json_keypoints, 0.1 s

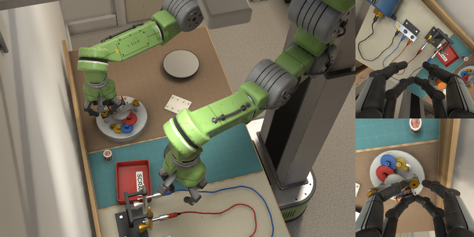R 599 0 84, -1 -9 -100, 100 -9 0, 30, tips 18 -23 146, 18 23 147, -18 6 146, -18 -5 146. L 456 414 271, -1 -1 -100, 59 -81 0, 30, tips 19 23 146, 18 -23 146, -18 -5 145, -18 5 145. Base. Camera 616 910 1347, -15 -54 -83, -97 26 1
{"right": {"points": [599.9, 10.5, 203.8, 574.0, 2.1, 84.4, 623.5, -2.6, 84.3], "thumb": [18.3, -22.8, 146.5], "index": [18.4, 23.0, 146.7], "middle": [-18.4, 5.8, 146.3], "ring": [-18.4, -4.7, 146.4]}, "left": {"points": [456.6, 414.5, 390.8, 470.7, 393.7, 270.9, 441.1, 433.9, 270.8], "thumb": [19.0, 23.2, 146.2], "index": [18.4, -22.8, 146.4], "middle": [-18.4, -5.3, 145.5], "ring": [-18.4, 4.7, 145.3]}, "base": [0.0, 0.0, 0.000]}

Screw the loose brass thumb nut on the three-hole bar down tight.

{"right": {"points": [602.2, 9.8, 203.9, 582.5, -8.6, 84.4, 628.7, 9.7, 84.3], "thumb": [17.9, -23.1, 146.1], "index": [18.4, 23.4, 146.1], "middle": [-18.4, -12.7, 136.8], "ring": [-18.4, 14.2, 136.5]}, "left": {"points": [456.4, 414.5, 390.8, 470.8, 393.5, 270.9, 440.8, 434.2, 270.8], "thumb": [19.0, 23.3, 145.9], "index": [18.4, -23.2, 146.0], "middle": [-18.4, 20.6, 129.6], "ring": [-18.4, -21.1, 129.7]}, "base": [-0.1, 0.0, 0.000]}
